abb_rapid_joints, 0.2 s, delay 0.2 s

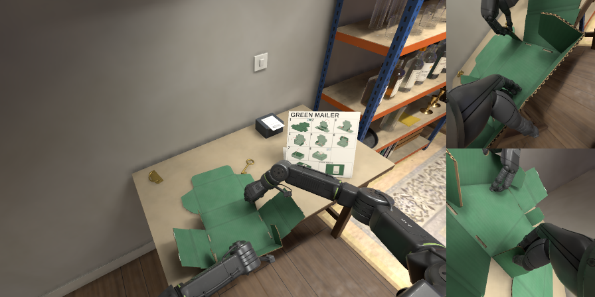R joints 57 32 -60 68 88 -58 -70, 616 -138 838, 26 -1 -97, 9 100 2, 0, tips 11 30 104, 17 42 104, 3 42 104, -11 42 102, -24 43 92. L joints 66 27 -97 109 37 -71 73, 444 10 802, -15 5 -99, -94 31 16, 74, tips 12 4 105, 18 -83 106, 4 -84 105, -10 -82 102, -23 -82 89. Torso joints 713. Base. Camera 145 184 1672, 67 -30 -68, -47 -88 -8
T_ROB_R: MoveAbsJ [56.7,32.2,-60.0,68.1,88.4,-58.0,-69.7], vmax, fine, tool0;
T_ROB_R: g_MoveTo 0.0;
T_ROB_R: Set_thumb [11.5,30.2,104.1];
T_ROB_R: Set_index [16.8,41.6,104.3];
T_ROB_R: Set_middle [3.1,42.1,104.4];
T_ROB_R: Set_ring [-10.6,42.0,102.3];
T_ROB_R: Set_little [-23.9,43.5,91.8];
T_ROB_L: MoveAbsJ [66.1,27.3,-96.5,108.7,37.1,-71.0,73.2], vmax, fine, tool0;
T_ROB_L: g_MoveTo 74.4;
T_ROB_L: Set_thumb [11.8,3.7,104.9];
T_ROB_L: Set_index [17.7,-82.9,106.0];
T_ROB_L: Set_middle [3.6,-83.7,104.7];
T_ROB_L: Set_ring [-10.4,-82.1,102.5];
T_ROB_L: Set_little [-23.0,-82.1,88.9];
Set_torso [712.9];
Set_base [0.0,0.0,0.0];

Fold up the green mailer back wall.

T_ROB_R: MoveAbsJ [56.8,32.0,-60.0,67.7,88.6,-58.0,-69.8], vmax, fine, tool0;
T_ROB_R: Set_thumb [14.5,46.0,98.2];
T_ROB_R: Set_index [17.0,36.7,102.3];
T_ROB_R: Set_middle [3.3,40.6,103.5];
T_ROB_R: Set_ring [-10.6,40.1,101.3];
T_ROB_R: Set_little [-23.4,42.1,91.5];
T_ROB_L: MoveAbsJ [68.0,24.4,-95.2,101.9,47.8,-71.5,66.8], vmax, fine, tool0;
T_ROB_L: g_MoveTo 69.3;
T_ROB_L: Set_thumb [13.1,-1.7,106.2];
T_ROB_L: Set_index [17.8,-82.8,106.0];
T_ROB_L: Set_middle [3.5,-84.4,105.0];
T_ROB_L: Set_ring [-10.4,-81.9,102.5];
T_ROB_L: Set_little [-23.0,-81.8,89.0];
